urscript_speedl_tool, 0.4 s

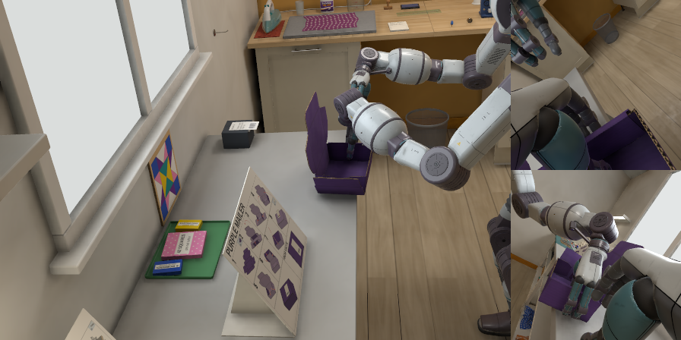R 289 991 2198, -23 84 -50, -35 -55 -76, 50, tips 21 23 153, 30 95 155, 6 93 154. L 235 1081 2033, -17 98 -9, -21 -12 -97, 44, tips 21 -24 154, 30 -89 155, 6 -89 155. Base. Camera 1941, -6 48 87, 99 11 0

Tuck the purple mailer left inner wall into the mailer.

speedl(in_tool([0.000, 0.000, 0.000, 0.00, 0.00, 0.00]), a=5) # right
rq_move(161) # right
set_thumb([0.001, 0.011, -0.001]) # right
set_index([0.000, -0.013, -0.001]) # right
set_middle([0.000, -0.009, 0.000]) # right
speedl(in_tool([0.000, 0.000, 0.000, 0.00, 0.00, 0.00]), a=5) # left
rq_move(156) # left
set_thumb([0.000, -0.006, 0.000]) # left
set_index([0.000, 0.000, 0.000]) # left
set_middle([0.000, 0.000, 0.000]) # left
set_base([0.000, 0.000, 0.000])
